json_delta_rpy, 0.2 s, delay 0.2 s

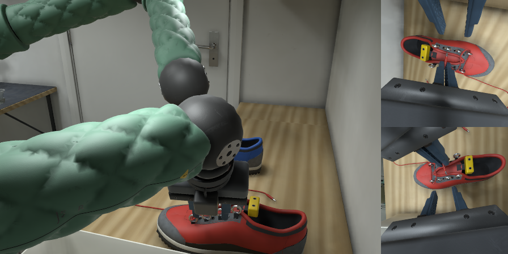R 822 -156 128, -1 47 -88, 100 0 0, 36. L 831 -75 120, 33 -12 -94, -93 11 -34, 4. Base. Camera 863 -610 467, -15 91 -38, 99 15 -1

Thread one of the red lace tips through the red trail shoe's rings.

{"right": {"position": {"x": 2.6, "y": 5.7, "z": -5.5}, "grip": 0.13}, "left": {"position": {"x": 1.7, "y": 0.0, "z": -4.5}, "rotation": {"roll": -3.2, "pitch": 0.4, "yaw": -1.8}, "grip": 0.00}}
